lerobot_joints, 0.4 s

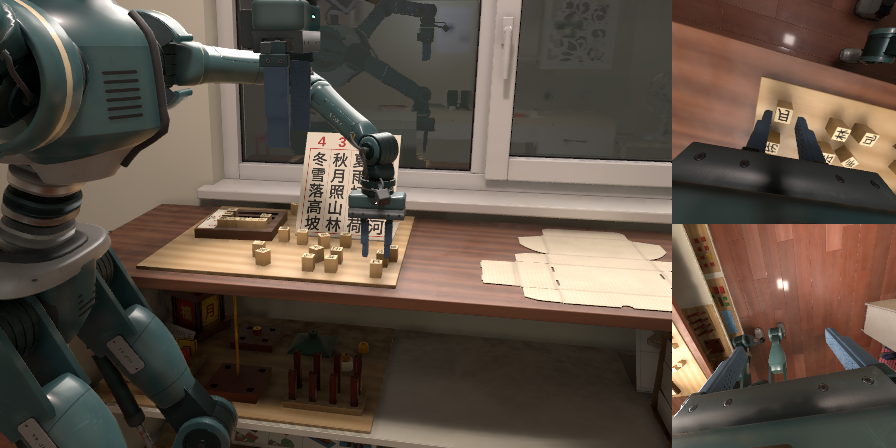R joints -26 134 39 109 -52 82 -140, 401 -262 392, 0 0 -100, 0 -100 0, 110. L joints 86 53 -114 92 -94 62 -53, 463 310 63, 0 -1 -100, -100 6 0, 33. Torso joints 380. Base. Camera 523 -895 478, -11 95 -28, 99 12 0
{"right_j1.pos": -26.4, "right_j2.pos": 133.9, "right_j3.pos": 39.0, "right_j4.pos": 108.5, "right_j5.pos": -52.1, "right_j6.pos": 81.9, "right_j7.pos": -139.5, "right_grip.pos": 100, "left_j1.pos": 85.7, "left_j2.pos": 53.4, "left_j3.pos": -114.4, "left_j4.pos": 92.0, "left_j5.pos": -93.6, "left_j6.pos": 62.1, "left_j7.pos": -53.5, "left_grip.pos": 30, "t1.pos": 380.4, "forward.pos": 0.0, "left.pos": 0.0, "turn_left.pos": 0.0}

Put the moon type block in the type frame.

{"right_j1.pos": -26.4, "right_j2.pos": 133.9, "right_j3.pos": 39.0, "right_j4.pos": 108.5, "right_j5.pos": -52.1, "right_j6.pos": 81.9, "right_j7.pos": -139.5, "right_grip.pos": 100, "left_j1.pos": 84.5, "left_j2.pos": 53.0, "left_j3.pos": -114.5, "left_j4.pos": 91.0, "left_j5.pos": -94.0, "left_j6.pos": 60.9, "left_j7.pos": -53.5, "left_grip.pos": 30, "t1.pos": 380.4, "forward.pos": 0.0, "left.pos": 0.0, "turn_left.pos": 0.0}
